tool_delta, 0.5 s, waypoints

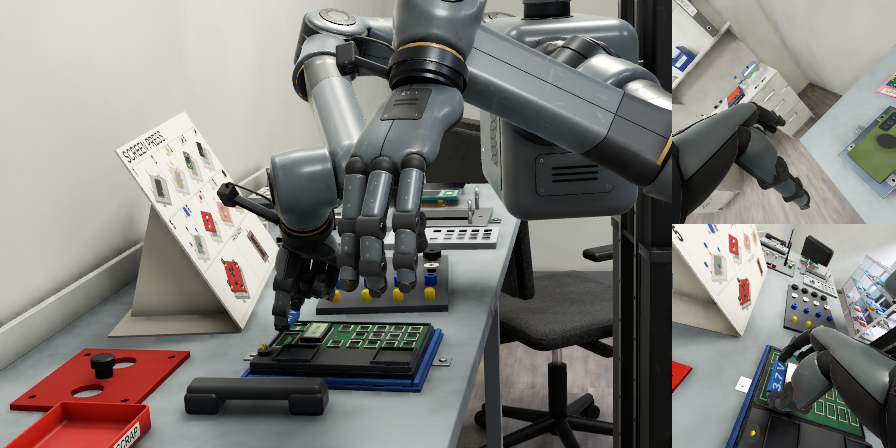R -81 401 1239, -26 96 3, 37 7 93, 29, tips 17 14 124, 26 77 125, 6 44 69, -13 41 61. L 31 212 783, 1 100 -2, 41 1 91, 96, tips 17 13 122, 29 -106 123, 6 -107 125, -18 -107 121. Base. Camera 460, -1 23 97, 100 6 0

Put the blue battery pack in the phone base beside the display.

R498496514501504503486t501504500i500497500m500500500r500500501 L500500500500500502500t500500500 B500500500
